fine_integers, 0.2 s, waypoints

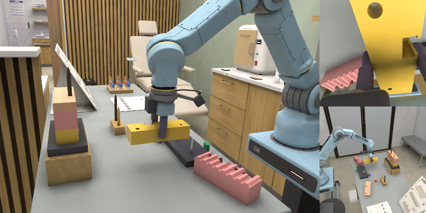R 613 67 107, 0 0 -100, 1 -100 0, 50. Camera 832 620 360, -34 -89 -30, -94 35 3
61328,6722,10669,-31409,-90,-56,4970

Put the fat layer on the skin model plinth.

59696,5190,10669,-30847,6325,18,4191
